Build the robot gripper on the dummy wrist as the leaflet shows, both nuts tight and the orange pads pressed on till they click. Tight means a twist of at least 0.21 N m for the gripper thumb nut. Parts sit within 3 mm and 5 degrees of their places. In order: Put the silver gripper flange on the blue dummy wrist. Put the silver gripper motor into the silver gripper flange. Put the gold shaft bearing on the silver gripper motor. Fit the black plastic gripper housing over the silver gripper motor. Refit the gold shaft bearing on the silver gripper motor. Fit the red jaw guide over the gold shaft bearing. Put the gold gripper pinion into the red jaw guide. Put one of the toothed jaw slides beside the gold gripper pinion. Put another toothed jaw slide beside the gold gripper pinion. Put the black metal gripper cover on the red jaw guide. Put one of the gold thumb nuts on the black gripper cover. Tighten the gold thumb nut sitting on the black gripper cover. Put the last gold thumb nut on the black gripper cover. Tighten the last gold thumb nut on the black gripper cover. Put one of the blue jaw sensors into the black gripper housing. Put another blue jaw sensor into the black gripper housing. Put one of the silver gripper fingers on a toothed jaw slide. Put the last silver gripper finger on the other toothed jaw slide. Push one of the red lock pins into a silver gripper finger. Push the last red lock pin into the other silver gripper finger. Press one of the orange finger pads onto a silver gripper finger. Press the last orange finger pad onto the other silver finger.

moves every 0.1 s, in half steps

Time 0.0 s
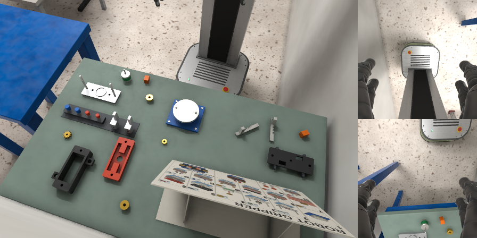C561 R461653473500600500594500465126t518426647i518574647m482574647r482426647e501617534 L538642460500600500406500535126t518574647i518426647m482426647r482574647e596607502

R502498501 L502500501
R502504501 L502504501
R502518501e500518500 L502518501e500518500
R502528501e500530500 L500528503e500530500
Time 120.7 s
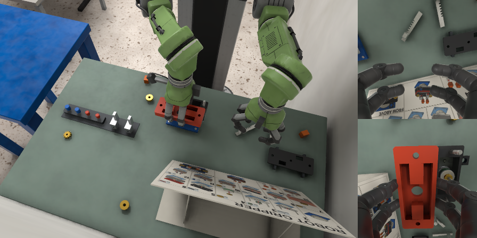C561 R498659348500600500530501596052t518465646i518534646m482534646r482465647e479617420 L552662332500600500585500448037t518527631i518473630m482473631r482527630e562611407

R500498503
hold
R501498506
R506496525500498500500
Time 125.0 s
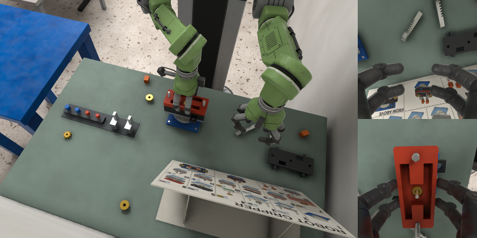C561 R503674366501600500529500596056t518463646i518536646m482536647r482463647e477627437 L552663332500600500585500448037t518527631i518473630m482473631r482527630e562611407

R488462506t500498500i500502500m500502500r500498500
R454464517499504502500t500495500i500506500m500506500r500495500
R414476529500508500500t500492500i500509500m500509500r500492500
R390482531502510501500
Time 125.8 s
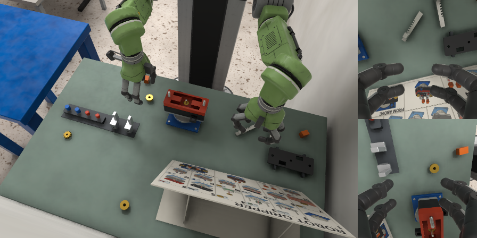C561 R463665371502600499539500592071t518456646i518544646m482543647r482456647e470623445 L552662332500600500585500448037t518527631i518473630m482473631r482527630e562611407

R378502478500508503500t500512500i500488500m500488500r500512500
R377508472500510503500t500512500i500488500m500488500r500512500
R379516467500508503500t500502500i500497500m500497500r500503500
R384526460500508503500t500510498i500485497m500485497r500515497
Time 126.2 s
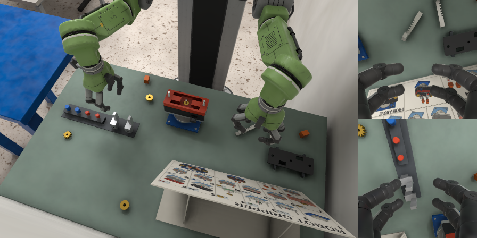C561 R437668363502600500545499589049t518467646i518533646m482533647r482467647e464622435 L552662332500600500585500448037t518527631i518473630m482473631r482527630e562611407

R389536454500508503500t500504500i500496500m500496500r500504500
R395546449499506504500t500506499i500492499m500491498r500509498
R402550447498506503500t500513497i500483496m500482495r500518495
R408548449498506503500t500499501i500502501m500502501r500498501
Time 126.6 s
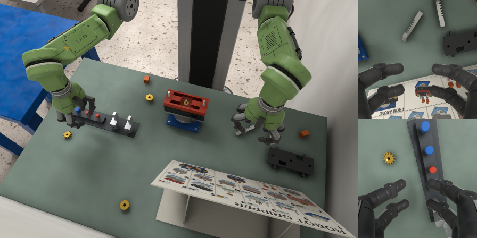C561 R415678352501600502549498587024t518479644i518519644m482518643r482482644e452620421 L552662332500600500585500448037t518527631i518473630m482473631r482527630e562611408

R419544454498506503500
R440532466
R463520479496504502500i500505501
R482508491
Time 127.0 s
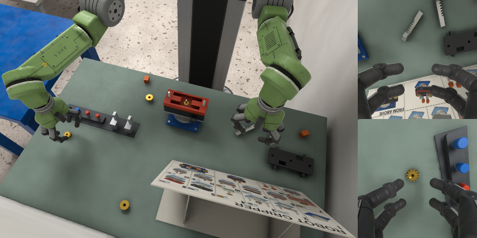C561 R403685345501600501552498585040t518472647i518528647m482527647r482472647e443616410 L551662332500600500585500448037t518527631i518473630m482473631r482527630e562611408

hold
hold
hold
hold
hold
